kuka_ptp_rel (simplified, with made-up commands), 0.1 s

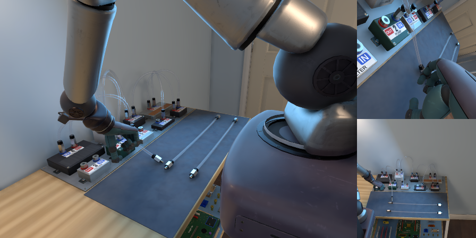R joints -18 55 -13 95 -31 47 110, 504 -37 80, -23 3 -97, 15 -99 -7, 16, tips 17 25 107, 17 69 108, 6 43 74, -10 40 66, -21 39 60. Torso joints 756. Base. Camera 81 360 451, 46 -79 -40, -87 -49 -3

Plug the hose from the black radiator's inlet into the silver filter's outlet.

PTP_REL {A1 1.92, A2 -0.85, A3 0.20, A4 1.83, A5 -1.85, A6 -0.70, A7 -2.34}
